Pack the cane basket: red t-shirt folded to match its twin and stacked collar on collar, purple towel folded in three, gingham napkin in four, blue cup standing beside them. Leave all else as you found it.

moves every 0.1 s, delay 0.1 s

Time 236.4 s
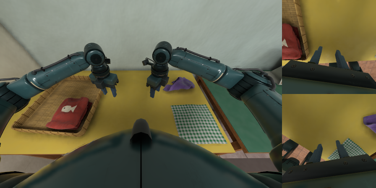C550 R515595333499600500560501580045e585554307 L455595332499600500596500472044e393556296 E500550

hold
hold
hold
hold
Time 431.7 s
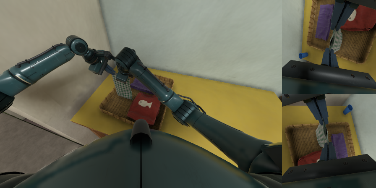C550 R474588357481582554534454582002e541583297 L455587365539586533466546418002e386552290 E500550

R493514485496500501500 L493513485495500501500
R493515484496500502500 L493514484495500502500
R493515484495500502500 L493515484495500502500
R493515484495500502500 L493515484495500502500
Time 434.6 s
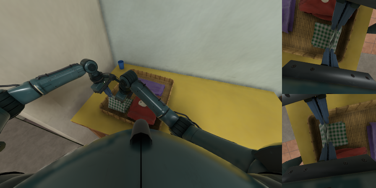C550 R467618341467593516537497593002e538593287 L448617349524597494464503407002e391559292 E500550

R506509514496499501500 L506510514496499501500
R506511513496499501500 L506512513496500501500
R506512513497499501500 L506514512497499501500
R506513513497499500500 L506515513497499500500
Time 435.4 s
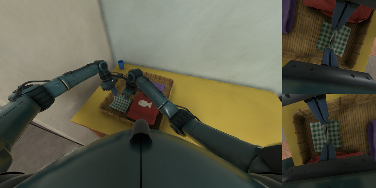C550 R472630352466594505534508594002e538588292 L452629359524596483466492406002e408564302 E500550

R503516509498499500500 L504517508498499500500
R503513506498499499500 L503514506498498500500
R501511504498499499500 L501512504498498500500
R501510504497499500500 L501512504498499500500
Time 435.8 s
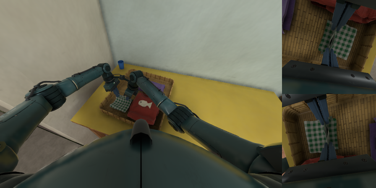C550 R473636355467594501533511594002e536585294 L454636362525595481468489406002e415566304 E500550

R501511504498499500500 L501512503498499500500
R502512503 L501512503
R501510502 L500510502
L500506500
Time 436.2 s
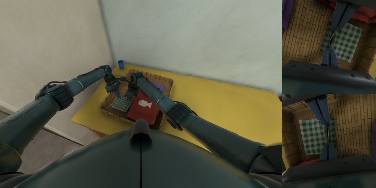C550 R473640356467594499532512594002e534583295 L454639364525595479469488406002e420567306 E500550

hold
hold
R500501500
hold
hold
R500501501
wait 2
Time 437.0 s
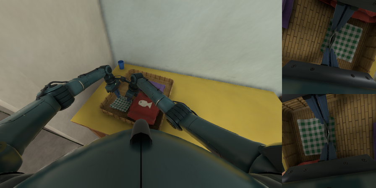C550 R473641356467594499532512594002e534583295 L454639364525595480469488406002e420567306 E500550

hold
R500500502500500500510 L501505500500501499510
R500500503501500499511 L501505501501501499511
R500500503502500499500 L502504501502500499500
R500500503502500499508 L501499502502500499510
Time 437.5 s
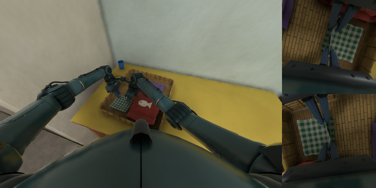C550 R473641357468595500532511594013e534583295 L454641364526595480468489406013e420568305 E500550

R502500503503500499500 L501498503503501498500
R501500505504500499508 L502499505504500498508
R502500505504500499500 L502500505504500499500
R501499505504500499508 L502500505504500499508
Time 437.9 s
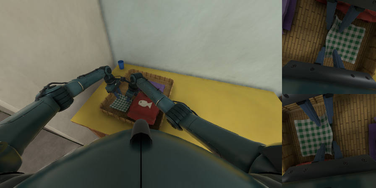C550 R474641358469595504532506595029e534584295 L455640365528595484468494406029e419568305 E500550

R502500505503500498500 L501500505503500499500
R502501505503500498500 L501500505503500499500
R502500506503500499500 L502500506503500499500
R502500506502500500500 L502500506502500499500
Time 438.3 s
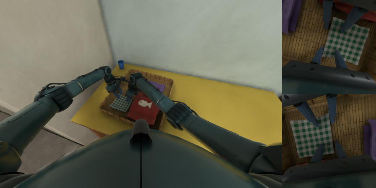C550 R475641360471595509532501595038e535583295 L456640367529595489467499405037e419568304 E500550

R502500507502500500500 L503500507502500499500
R502501507 L503500508
R502500507501500499500 L502501507502500500500
R502498507502500499500 L502499507
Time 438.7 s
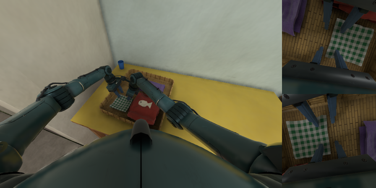C550 R476641363471595511532498595038e534582296 L457640370530595491467502405037e422568306 E500550

R502491505 L501492505502500499500
R502484502502500499500 L501483502502500499500e487492500
R500477498503500499500 L499477498502500499500
R498475494 L498474495502500499500
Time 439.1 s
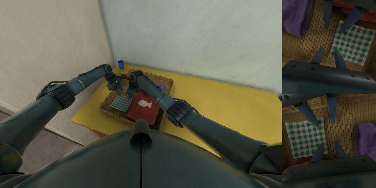C550 R476637365472595514532496595038e535581297 L457637372531595494467504406037e420566306 E500550

R498474493502500500500 L498473493502500499500
R498475494502500499500 L498474493502500499500
R499484496 L499484495
hold
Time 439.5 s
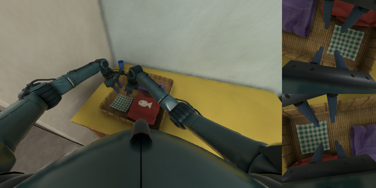C550 R475626363473595517532492594038e538583296 L456626370532595497468508406037e410563303 E500550

hold
hold
L500500500
hold
hold
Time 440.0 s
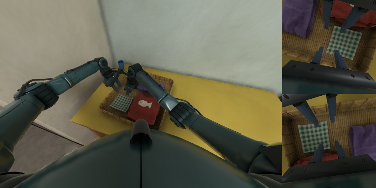C550 R475625362474595517532492594038e538583296 L456625369532595497468508406037e409563303 E500550

R500499500
hold
hold
hold
R500507498499501501490 L499506499499500501490
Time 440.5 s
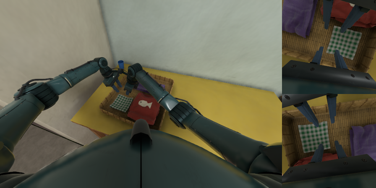C550 R475624362474595517532492594038e538583296 L456624369532595497468508406037e409563303 E500550

R499514495497501502480 L499512498497501501480
R500518494496501502500 L499515497496501501500
R499517494497501501482 L498515497497501501484
R499516494497502501500 L498515496497501502500
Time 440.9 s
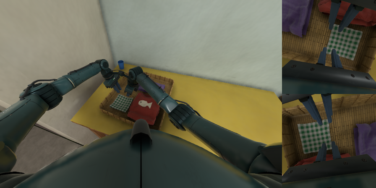C550 R475631360472595513533497594009e537585295 L456630368531595492466503406009e412564304 E500550

R499515495497502501500 L498514496497501502500
R500514497498501501500 L499512498
R500512499 L500511500
R500511500 L500510500
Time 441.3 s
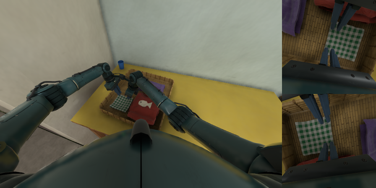C550 R475637359471595511535500594008e537586293 L455636367529595489465500406009e415566304 E500550

R500509500 L500509500
R500506500 L500506500
hold
hold
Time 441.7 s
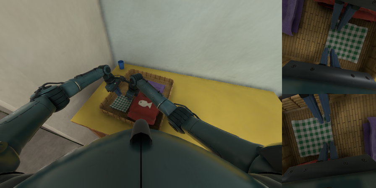C550 R475640359471595511535500594008e536586293 L455638367529595490465500406009e416567304 E500550

hold
R500500500
hold
R500501500
R500502500 L500501500
R500502500
R500502500
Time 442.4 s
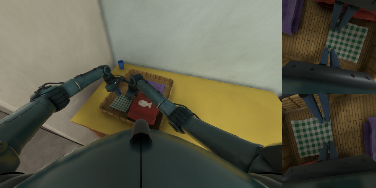C550 R475640359471595511535500594008e536586293 L455638367529595490465500406009e416567304 E500550

R500502499
R500501498 L499500498
R499501497 L498501496
R499502496 L498501496
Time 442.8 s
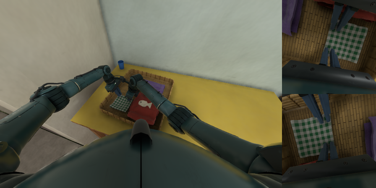C550 R475641358471595511535500594008e536587293 L455639366529595490465500406009e415568304 E500550

R499502496 L499500496
R499502497 L499500496
R499501498 L499501496
hold
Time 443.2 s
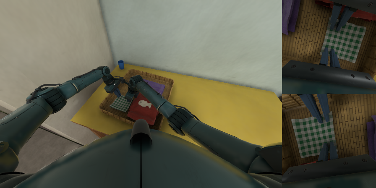C550 R474641357471595511535500594008e537588292 L454639365529595490465500406009e413568303 E500550

L500500500
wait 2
R500488498 L499492498
R499477494500499500500 L498485494499500500500
R494481483 L494487483
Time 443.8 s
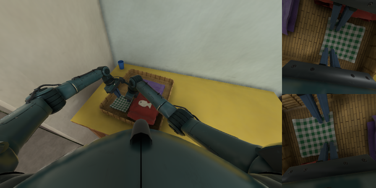C550 R474638356471595511535500594008e538588292 L454637364529595490465500406009e410567302 E500550

R489494472 L490495473500500499500
R487501467 L487499469
R486500467 L488499469
R487500467 L489499468
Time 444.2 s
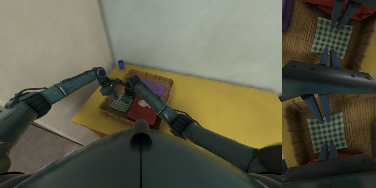C550 R470635345471595511534500594008e538594285 L450634353529595490466500406009e397568293 E500550

R488500470 L489500470499500500500
R492500481 L492500482
hold
hold
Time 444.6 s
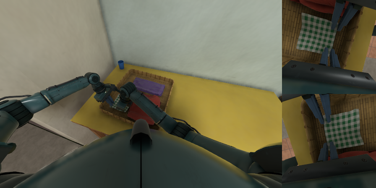C550 R466635335471595511534499594008e538597281 L446634344529595489466500406009e391568288 E500550

L501500500
hold
R500501500
R500505500 L500504501
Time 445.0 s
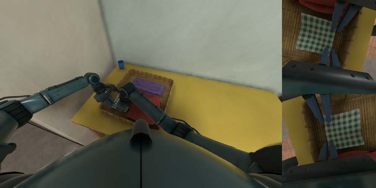C550 R466635334471595511534500594008e538597281 L446634343529595489466500406009e391568288 E500550

R500509501 L500507501
R500510501 L500509500
R500510501499500500500 L499509500
R500510501 L499510500
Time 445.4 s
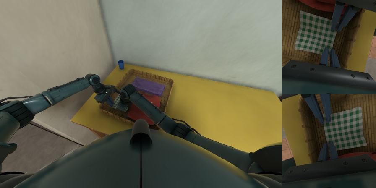C550 R465638335471595511534500594008e538598281 L446637343529595489466500406009e391569288 E500550

R500509502 L500509501
L500505501501500500500
R500502500
L500500499
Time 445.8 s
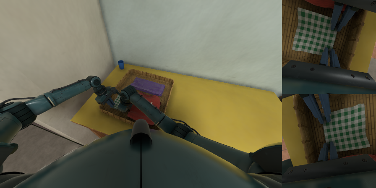C550 R465641335471595510534501594008e537597280 L446640344529595490465500406008e392570288 E500550

hold
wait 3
R500501500 L500501500
R500503500 L500502500
R500504500 L500502500
